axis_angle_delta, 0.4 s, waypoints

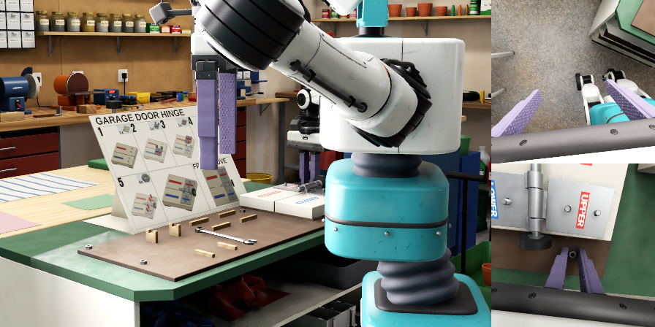R 219 -782 25, 0 0 -100, 84 -54 0, 20. L 280 220 283, 0 0 -100, 0 -100 0, 128. Base. Camera 85 1201 437, 16 -97 -17, -99 -16 0

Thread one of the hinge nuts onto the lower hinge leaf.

right position: -0.1 0.0 -0.2; rotation: 0.65 0.17 -0.74 0.7; gripper: 0.0
base: 0.0 0.0 0.0
